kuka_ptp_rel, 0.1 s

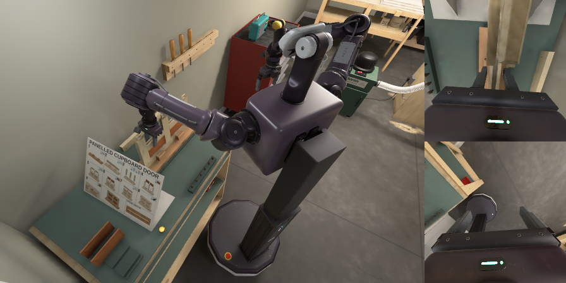R joints -32 132 34 117 -67 28 147, 431 -276 330, 0 0 -100, 0 -100 0, 110. L joints -55 136 19 97 -52 17 73, 464 404 173, -7 12 -99, 86 50 0, 36. Torso joints 856. Base. Camera -296 528 1050, 54 -35 -76, -50 -87 5

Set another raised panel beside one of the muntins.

; hold
